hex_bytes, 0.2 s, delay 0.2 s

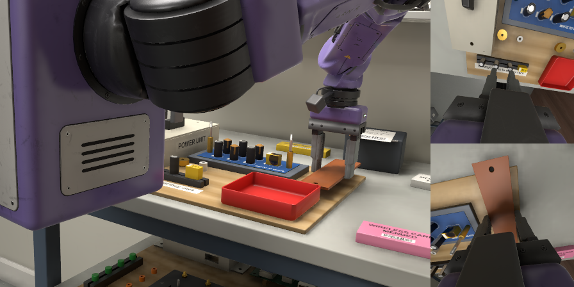R 236 251 904, 0 100 0, 86 0 -51, 53. L -78 163 909, 0 100 0, 86 0 -52, 25. Base. Camera 288, 1 23 97, 100 -5 0

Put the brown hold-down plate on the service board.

8048038028008008007CE800800800800800800BB2800800800
